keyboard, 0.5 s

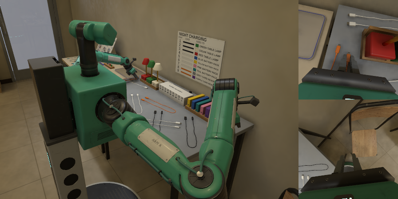R 323 506 691, 25 97 0, -2 0 -100, 25. L -110 706 1836, 48 82 31, 55 0 -84, 12. Base. Camera 723, 0 45 89, 100 -1 0

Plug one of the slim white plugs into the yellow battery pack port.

L> z15
